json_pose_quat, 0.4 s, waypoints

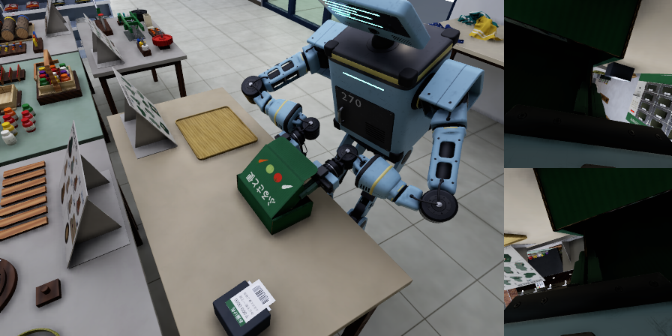R 462 -134 128, 92 -18 -36, 22 97 7, 3. L 496 86 131, 93 -9 -36, 7 99 -7, 2. Base. Camera 1051 527 888, -45 -58 -68, -79 62 -1
{"right": {"position": [0.462, -0.134, 0.128], "rotation": [0.565, 0.110, 0.817, -0.034], "gripper": 0.003}, "left": {"position": [0.496, 0.086, 0.131], "rotation": [0.562, 0.011, 0.826, -0.050], "gripper": 0.002}, "base": [0.000, 0.000, 0.000]}

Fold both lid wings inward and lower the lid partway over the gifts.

{"right": {"position": [0.454, -0.134, 0.114], "rotation": [0.611, 0.074, 0.787, -0.038], "gripper": 0.000}, "left": {"position": [0.488, 0.088, 0.115], "rotation": [0.611, 0.044, 0.789, -0.049], "gripper": 0.000}, "base": [0.000, 0.001, -0.001]}
